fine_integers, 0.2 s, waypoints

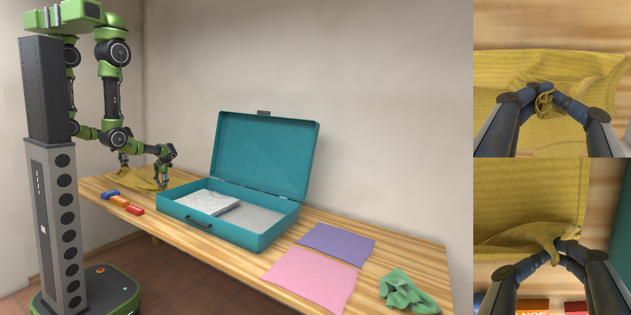R 391 -171 75, 0 0 -100, 5 -100 0, 0, tips 0 -8 141, 12 7 144, -12 7 144. L 408 246 120, 0 -1 -100, 14 99 -1, 0, tips 0 5 141, 12 -7 144, -12 -8 144. Base. Camera -642 -1402 636, 81 54 -23, 57 -82 6
39054,-17088,7488,31385,771,60,0,0,-755,14145,1151,735,14398,-1151,734,14430,40823,24613,11979,-2135,-31326,107,0,0,492,14074,1151,-683,14445,-1152,-779,14420,0,0,0

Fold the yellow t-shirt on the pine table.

39961,-17233,6629,31388,634,43,0,0,1389,12934,1152,-1019,13551,-1152,-1105,13512,43339,24579,10318,-3372,-31291,89,0,0,-1405,12907,1152,1214,13447,-1152,1103,13427,0,5,-5
